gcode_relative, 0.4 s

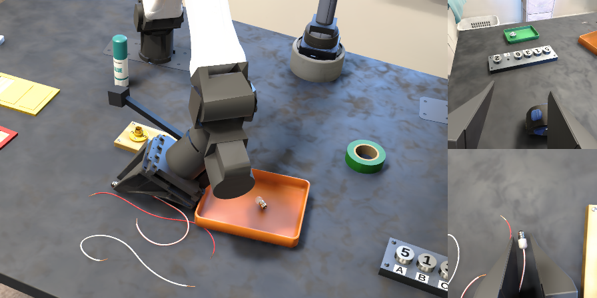R 421 -230 14, 11 -57 -82, -99 -15 -2, 22. L 297 334 105, 83 -37 -42, -48 -86 -19, 75. Camera 1079 53 705, -74 -15 -66, -25 97 6

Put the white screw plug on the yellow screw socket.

T1 G91 G1 X0.0 Y-0.4 Z-0.3 A-0.1 B0.2 C0.1 S12.1
